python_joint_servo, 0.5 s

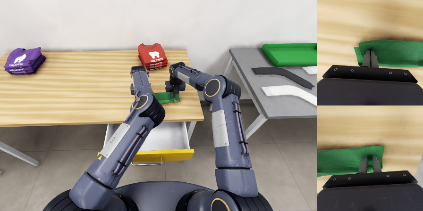R joints -1 75 13 44 -37 61 17, 683 -118 837, 11 1 -99, 8 -100 0, 15. L joints -33 93 -77 48 -116 -68 171, 665 74 839, 11 1 -99, 2 -100 -1, 2. Torso joints 550. Base. Head -2 52. Camera 50 -4 1557, 61 -2 -79, -4 -100 0
right.servo_j([-0.025, 1.316, 0.219, 0.775, -0.649, 1.059, 0.302])
right.gripper.move(0.015)
left.servo_j([-0.581, 1.621, -1.342, 0.842, -2.027, -1.184, 2.983])
left.gripper.move(0.002)
torso.move(0.550)
base.move(0.000, 0.000, 0.000)
head.move(-0.036, 0.907)

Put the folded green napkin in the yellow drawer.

right.servo_j([-0.035, 1.310, 0.221, 0.767, -0.645, 1.076, 0.304])
right.gripper.move(0.045)
left.servo_j([-0.598, 1.599, -1.352, 0.846, -2.035, -1.208, 2.990])
left.gripper.move(0.005)
